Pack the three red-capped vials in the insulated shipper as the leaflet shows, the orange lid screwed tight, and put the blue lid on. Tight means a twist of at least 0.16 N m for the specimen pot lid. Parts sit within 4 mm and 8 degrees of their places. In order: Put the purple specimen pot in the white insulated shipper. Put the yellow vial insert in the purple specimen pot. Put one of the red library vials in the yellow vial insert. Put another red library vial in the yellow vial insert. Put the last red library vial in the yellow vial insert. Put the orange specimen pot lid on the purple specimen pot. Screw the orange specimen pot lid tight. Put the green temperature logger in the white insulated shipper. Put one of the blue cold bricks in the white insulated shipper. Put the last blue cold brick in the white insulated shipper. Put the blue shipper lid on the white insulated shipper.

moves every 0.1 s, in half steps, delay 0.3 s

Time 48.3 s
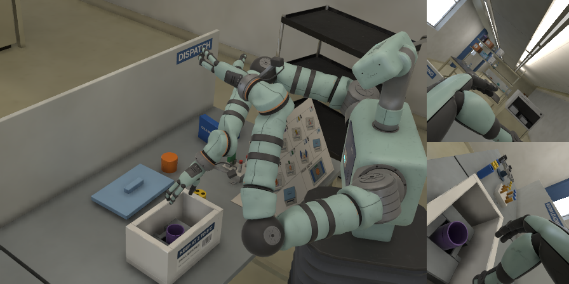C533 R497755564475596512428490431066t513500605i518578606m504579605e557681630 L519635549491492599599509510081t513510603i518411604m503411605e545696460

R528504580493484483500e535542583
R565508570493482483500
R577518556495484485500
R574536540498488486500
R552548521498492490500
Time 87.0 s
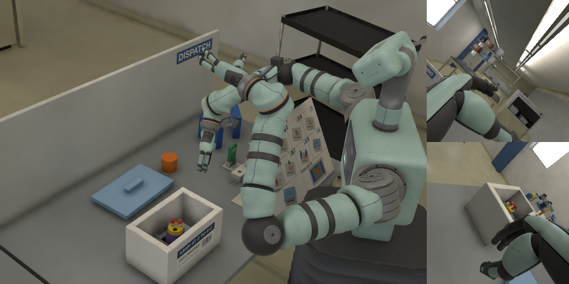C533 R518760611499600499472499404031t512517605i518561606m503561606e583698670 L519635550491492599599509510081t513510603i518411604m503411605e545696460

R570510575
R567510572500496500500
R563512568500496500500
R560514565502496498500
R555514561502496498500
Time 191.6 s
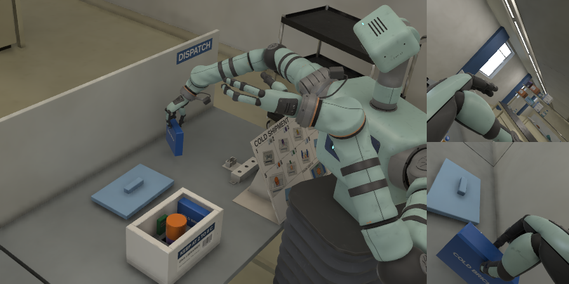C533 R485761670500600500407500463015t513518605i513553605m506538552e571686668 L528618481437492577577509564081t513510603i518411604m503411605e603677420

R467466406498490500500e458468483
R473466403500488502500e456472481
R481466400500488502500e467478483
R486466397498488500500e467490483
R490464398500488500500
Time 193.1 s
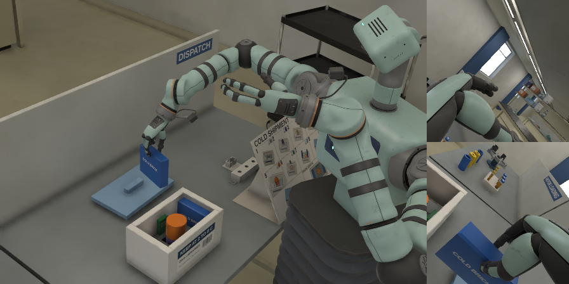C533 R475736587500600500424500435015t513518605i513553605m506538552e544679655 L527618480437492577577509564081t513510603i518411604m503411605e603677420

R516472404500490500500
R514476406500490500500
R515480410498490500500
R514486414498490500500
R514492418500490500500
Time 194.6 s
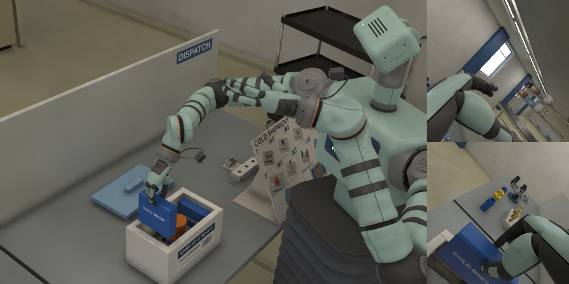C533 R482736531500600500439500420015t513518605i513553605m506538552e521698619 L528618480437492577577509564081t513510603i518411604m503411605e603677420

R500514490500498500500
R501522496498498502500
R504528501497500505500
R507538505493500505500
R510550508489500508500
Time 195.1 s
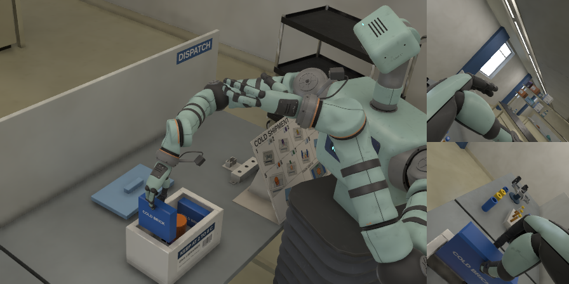C533 R482739530499600500440499420015t513518605i513553605m506538552e521699618 L528618480437492577577509564081t513510603i518411604m503411605e603677420

R510558510490500510500
R510556510490500510500
R507546507491500506500
R505536503494500503500
R504526501
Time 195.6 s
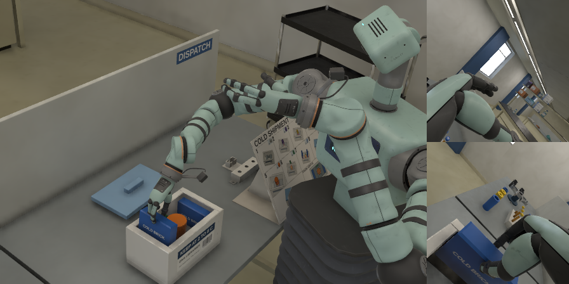C533 R483753531493599492441489420015t513518605i513553605m506538552e526709622 L528618480437492577577509564081t513510603i518411604m503411605e603677420

R504520499
R502518498
R502516500
R502506500
R504498499
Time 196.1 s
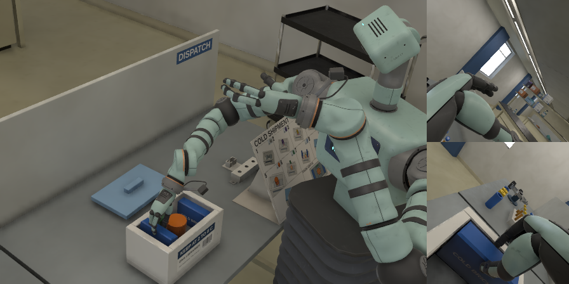C533 R484763532491599488441485421015t513518605i513552605m506538552e531715623 L528618480437492577577509564081t513510603i518411604m503411605e603677420

hold
hold
R502496502t501524493i504478491
R503496504t500508499i501492498
R505496503t500499500i500501500
R507494503t500499500i500501500
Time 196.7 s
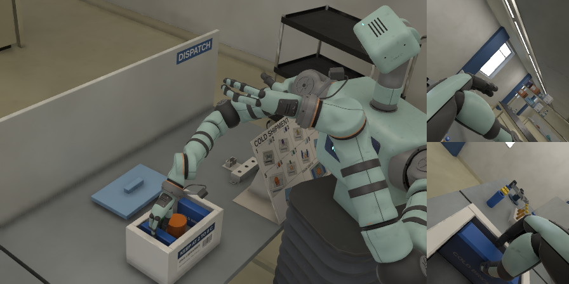C533 R484766532491599488441485421015t513517605i513553605m506538552e531717622 L528618480437492577577509564081t513510603i518411604m503411605e603677420

R507490505t500498500i500501500
R505484505t500497499i500500499
R505478507t500495500i500504499m500499502
R507472507t500497500i500507499m500499505
R505470505t500501500i500506500m500498506
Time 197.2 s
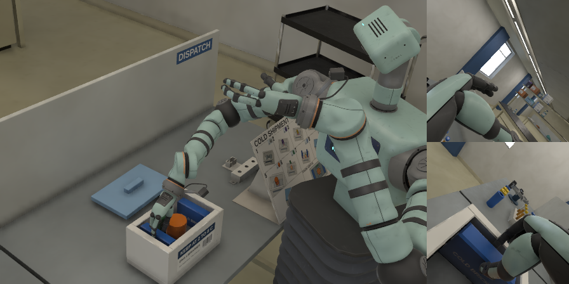C533 R484765532491599488441485421020t513516605i512558606m506538552e532717623 L528618480437492577577509564081t513510603i518411604m503411605e603677420

R505470503m500499506
R502480502m500500505
Rt500502500
hold
Rm500500501
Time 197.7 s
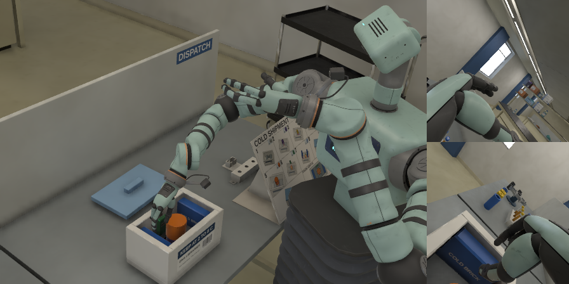C533 R485758534491599488441485421023t513514604i512563605m506536559e531713626 L528618480437492577577509564081t513510603i518411604m503411605e603677420

R502494500
R502486500
R502476502
R502474502
R502480502
R504488499
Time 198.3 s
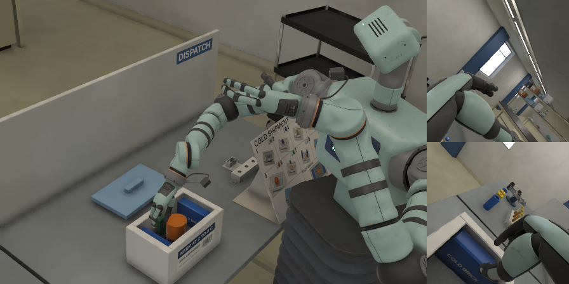C533 R485757534491599488441485421021t513516604i512563605m506536562e530712626 L528618480437492577577509564081t513510603i518411604m503411605e603677420

hold
R502496500
hold
B501501499
B504505494
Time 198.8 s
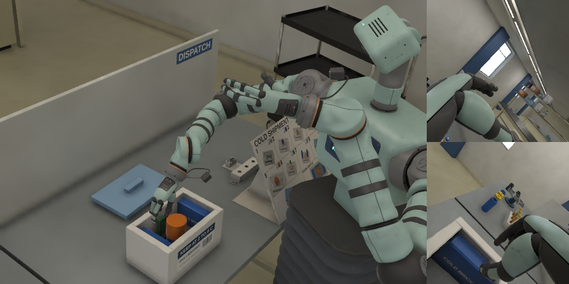C533 R485753534491599488441485421021t513516604i512563605m506536562e529710626 L528618480437492577577509564081t513510603i518411604m503411605e603677420

B509511483
B516519471
B523528459
B530534449
B535539441
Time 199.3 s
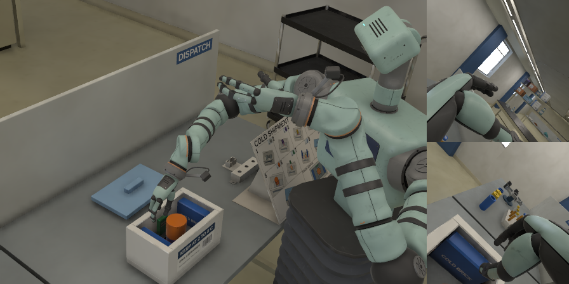C533 R484753535490599488438484423021t513516604i512563605m506536562e531710625 L525617481440492579579510561081t513510603i518411604m503411605e599677418

B538544434
B541546429
B544548427
B544548426
B543547427
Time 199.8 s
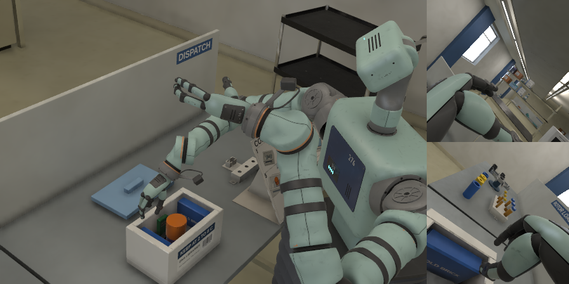C533 R476753538488599491422485439021t513516604i512563605m506536562e541711617 L504618475459492591590509542081t513510603i518411604m503411605e566677400

B540545431
B537542436
B533537444
B527531453
B521524463
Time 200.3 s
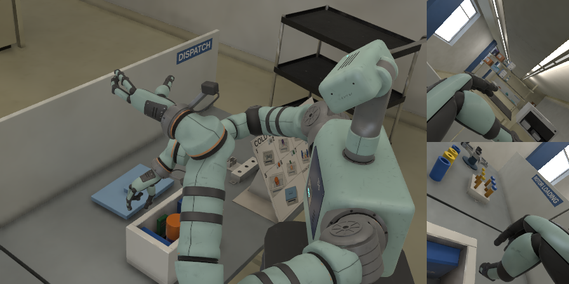C533 R468753544486599495409485462021t513516604i512563605m506536562e553710603 L477618476485492599598509515081t513510603i518411604m503411605e516677388

B514517474
B507509487
hold
hold
hold
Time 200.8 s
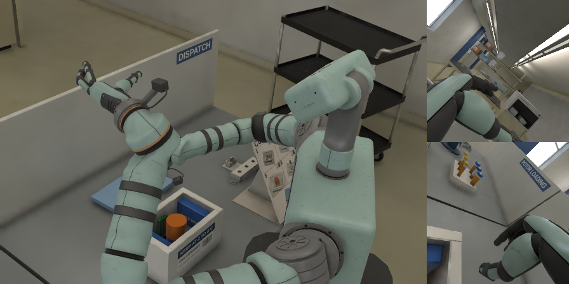C533 R464753549486599497404485476021t513516604i512563605m506536562e558710594 L463618481500492600600509500081t513510603i518411604m503411605e485677388

R500498500
hold
hold
hold
hold
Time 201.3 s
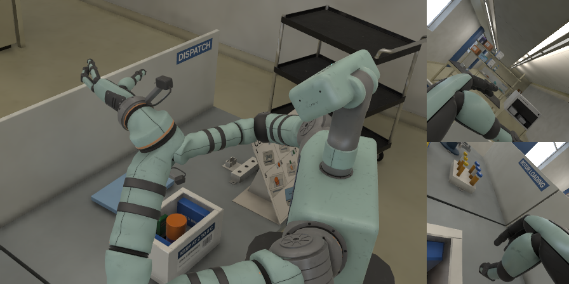C533 R465753550485599497404485476021t513516604i512563605m506536562e558710593 L465617482500492600600509500081t513510603i518411604m503411605e484677387

hold
hold
R500492512500504500500t500495500i500505500
R497490529500510502500
R495498552500520502500
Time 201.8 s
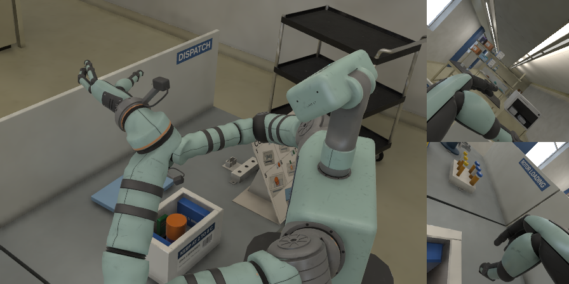C533 R465753550485599497404485476021t513516604i512563605m506536562e558710593 L464618481500492600600509500081t513510603i518411604m503411605e484677387

R494510570500528502500
R494522582501532504500
R493528588501532504500
R493532588503532504500
R491532589503534504500
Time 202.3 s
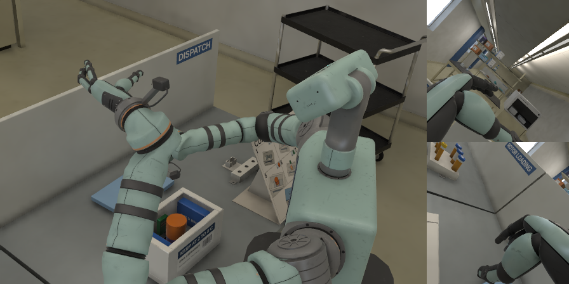C533 R463754563484599499402484493028t513511604i512568605m506536562e561710594 L464618481500492600600509500081t513510603i518411604m503411605e484677387

R491534587503534504500
R492534585503532504500
R494534580502532502500
R493532576501530504500
R492532572501528504500
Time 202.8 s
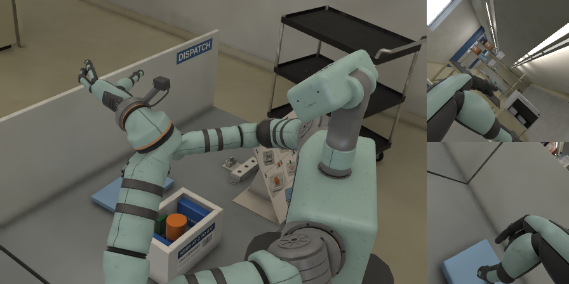C533 R460764589481598505405481524029t513511604i512568605m506536562e563715593 L464618482500492600600509500081t513510603i518411604m503411605e484677387

R493532566502526502500
R494532558502522502500
R496532547503518504500
R497526529502514502500
R498518514
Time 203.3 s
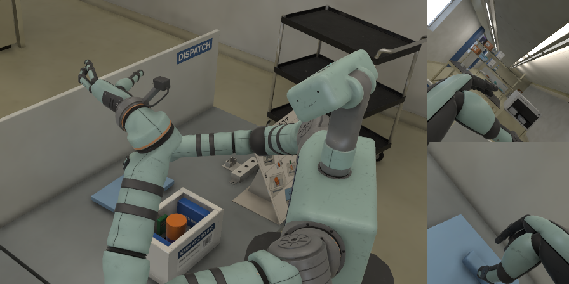C533 R457774609482598510415479548029t513511604i512568605m506536562e558719588 L464618482500492600600509500081t513510603i518411604m503411605e484677387

R501510506502504502500
hold
R502496498500500500500
hold
hold
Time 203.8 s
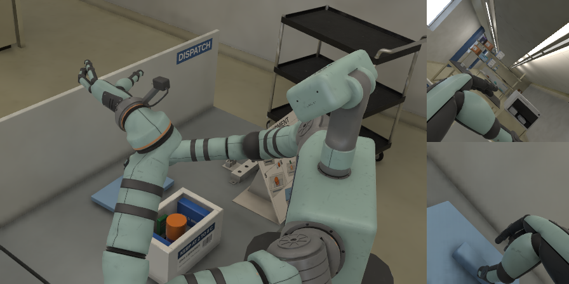C533 R456780616481597513420477555029t513511604i512568605m506536562e553721584 L464618482500492600600509500081t513510603i518411604m503411605e484677387

R502508498t500503500i500497500
R502520500t500506500i500495500
R502526500i500495500
R502528500t500501500i500498500
R502524498t500508499i501491499m500500499
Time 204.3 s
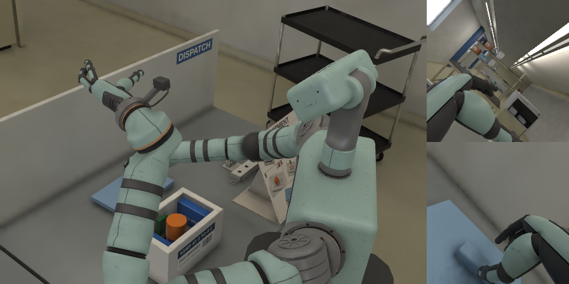C533 R456782616482597513420478555027t513512604i512566605m506536562e552721583 L464618482500492600600509500081t513510603i518411604m503411605e484677387

R502516498t500501500i500498500m500500501
R504506497t500508499i501491499m499500500
R504498499t500498500i500503500m500500501
Rt500497501
hold
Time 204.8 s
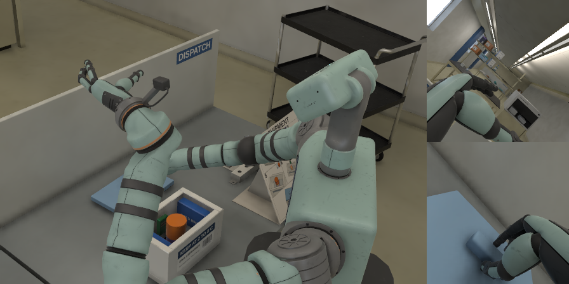C533 R456789616481597513420478555016t513519604i513559605m506536562e549723579 L464618482500492600600509500081t513510603i518411604m503411605e484677387

Rt500500501i500498500
Rt500504500i500496500
hold
Rt499500500i500496500
Rt500498500i500496500
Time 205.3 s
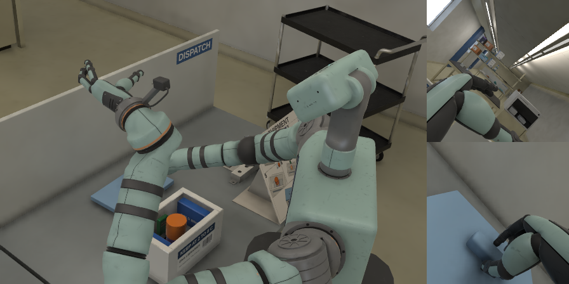C533 R456789616482597513420478555016t513520604i513560605m506536562e549723579 L464618481500492600600509500081t513510603i518411604m503411605e484677387

Rt500501500i500499500
Rt501513497i501490497m500500499
Rt502525492i503479492m500500497
R502496498t504531487i505472487
R502480498t503529487m500500497
R502460498t504529487i506471486m500500497
R505434493t503529487e528484530
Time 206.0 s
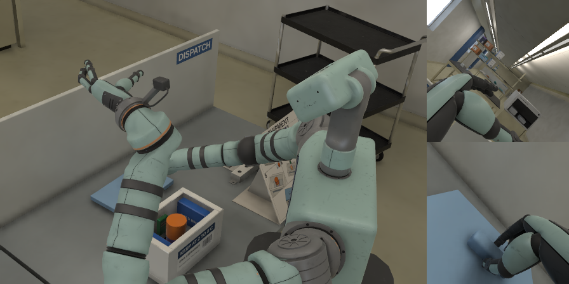C533 R456789616482597513420478555010t513524604i513556605m506537561e549723579 L464618481500492600600509500081t513510603i518411604m503411605e484677387

R510412486m500500497e537478536
R516404475e540480534
R522402462500502500500e540484530
R529412446m500500498e539490524
R535424433
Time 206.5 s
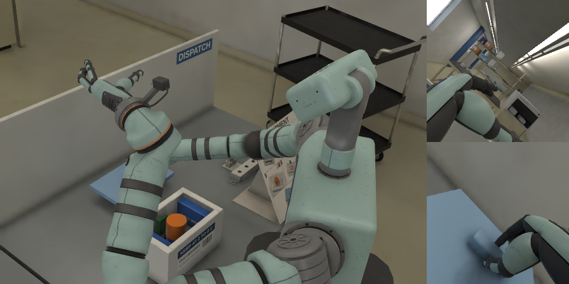C533 R457776615482597513420478555009t513525604i513555605m506537557e555720586 L464618482500492600600509500081t513510603i518411604m503411605e484677387

R542438424500502500500
R546452417m500501498
R547466411
R549476406
R551484406500502500500
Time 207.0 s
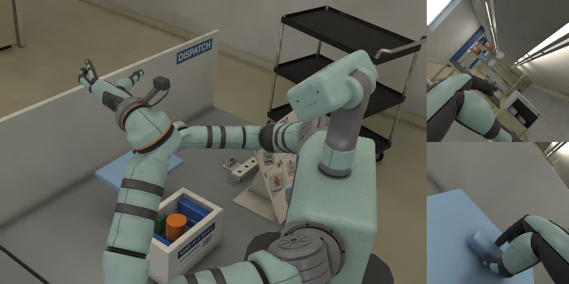C533 R466754600481597514421477556009t513525604i513555605m506537554e567719591 L464618482500492600600509500081t513510603i518411604m503411605e484677387

R551490408e512534474
R548492413498502498500e507534470
R546494415498502498500e504540463
R544498417e503544457
R541500422500502500500e502544453
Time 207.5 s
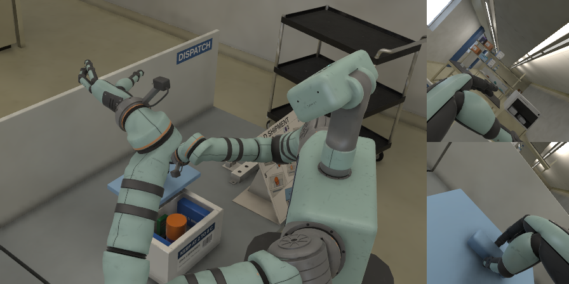C533 R479749575481597514422476557009t513525604i513555605m506538553e573726587 L464618482500492600600509500081t513510603i518411604m503411605e484677388

R537502431e502540451
R534506439500502498500e504534455
R525512455
R514512475
R508508488
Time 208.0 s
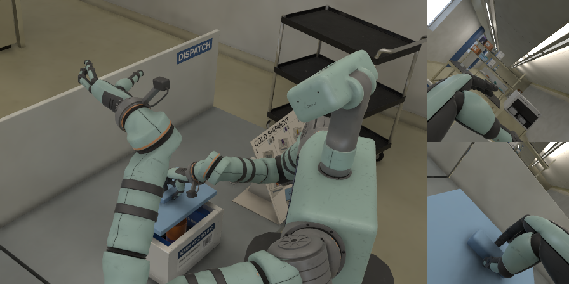C533 R491749554481597514423477559009t513525604i513555605m506538553e575738576 L464618481500492600600509500081t513510603i518411604m503411605e484677388

hold
hold
hold
hold
hold
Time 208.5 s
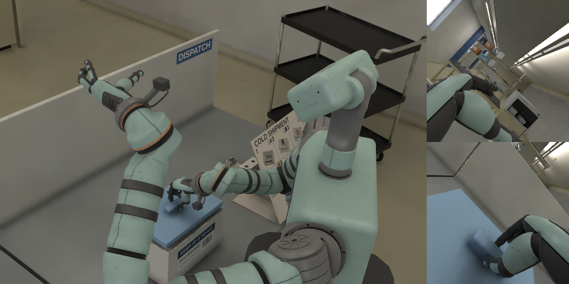C533 R495752548482597514423477559009t513525604i513555605m506538553e576741571 L464618481500492600600509500081t513510603i518411604m503411605e484677388

hold
R502498502
hold
hold
hold
R504500497497498496500
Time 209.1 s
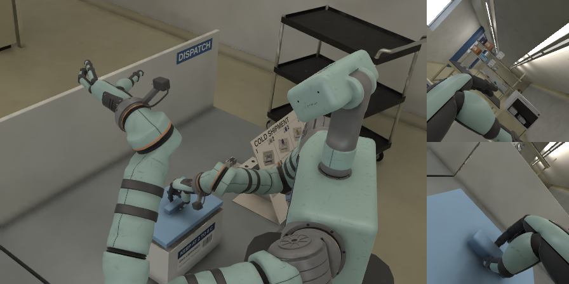C533 R495752548482597514423478559009t513525604i513555605m506538553e576741571 L464618481500492600600509500081t513510603i518411604m503411605e484677388

R505504495493498495500
R506510497493498495500
R506514497
R504516499500498498500
R502514500
R502506500
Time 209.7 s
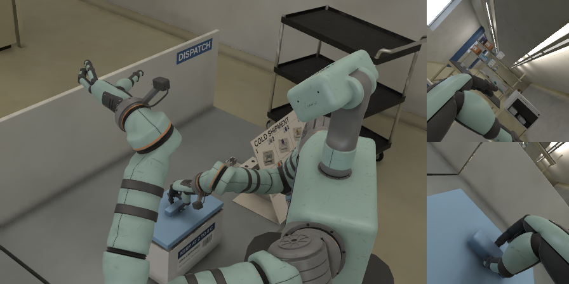C533 R496754547485598510421482559009t513525604i513555605m506538553e577741571 L464618481500492600600509500081t513510603i518411604m503411605e484677388

hold
hold
hold
Rt501523491i504477491
R502500500t500508498i501492498
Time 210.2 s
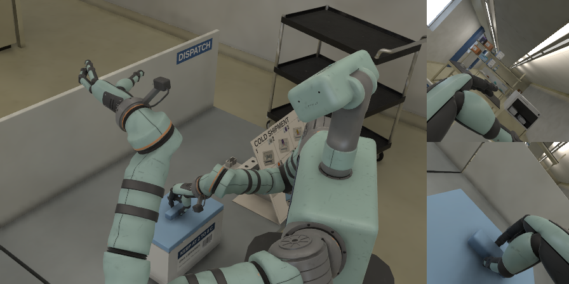C533 R496756547486599510421483558009t513525604i513555605m506538553e578741572 L464618481500492600600509500081t513510603i518411604m503411605e484677388

R502498500t500499500i500501500
Rt500499500i500501500
R502498500t500499500i500501500
Rt500498500i500502500
Rt500497500i500503500
Rt500497500
R502494498t500496500
R502482498t500488500i500507500m500499504
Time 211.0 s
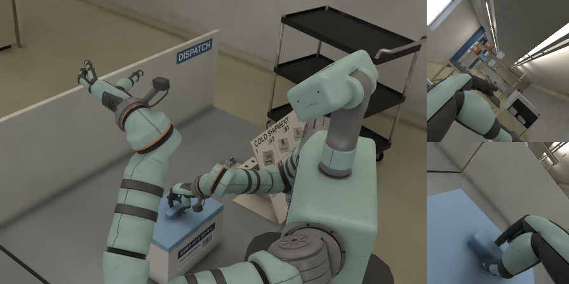C533 R496756547486599510420483558013t513522604i512559605m506538553e578741572 L464618481500492600600509500081t513510603i518411604m503411605e484677388

R502468500t500485500i500513500m500498506e487502494
R502454502t500483500i500518500m499499507e482504489
R503442504t500483500i500519500m499500505e476510478
R504428513t500483499i500516499m500501504e474510476
R509422529t500487498i501510498e472506479
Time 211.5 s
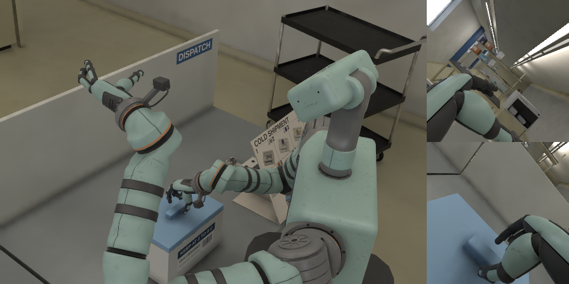C533 R496751547486599510420483558030t513510604i512569605m506536557e577741571 L464618481500492600600509500081t513510603i518411604m503411605e484677388

R514434554t500493499e488496502
R519452574m500500501e509484531
R521468584e527474550
R521476584e538470552
R519480574e536472542
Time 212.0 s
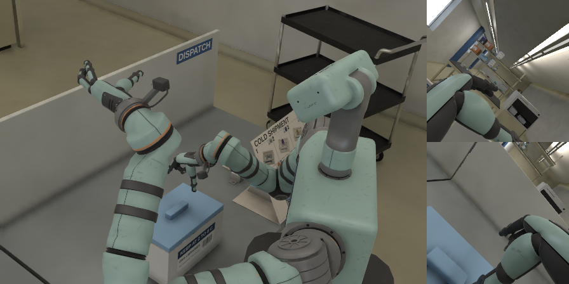C533 R498734557486599509420484558059t513490603i513587605m506537562e571742567 L464618481500492600600509500081t513510603i518411604m503411605e484677388

R514482558e530476531
R511488541
R508490525
R504494511
hold
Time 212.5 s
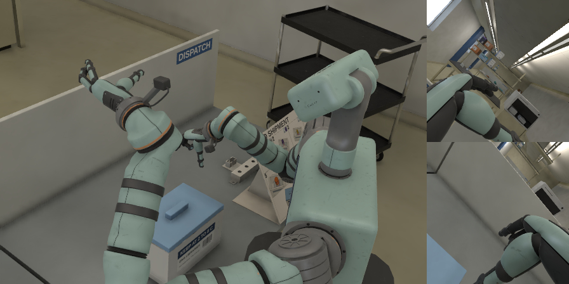C533 R502728577486599509420484558059t513489603i513586605m505537563e580735579 L464618482500492600600509500081t513510603i518411604m503411605e484677387

hold
hold
hold
hold
hold
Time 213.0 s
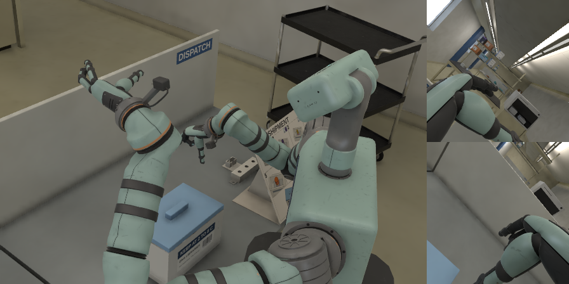C533 R502728579486599510420483558059t513490603i513586605m505537563e582734581 L464618481500492600600509500081t513510603i518411604m503411605e484677388

hold
hold
hold
hold
hold
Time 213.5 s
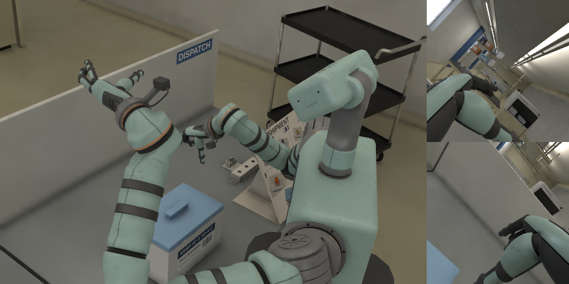C533 R502728579486599510420483558059t513489603i513586605m505537563e582734581 L464618482500492600600509500081t513510603i518411604m503411605e484677388

done
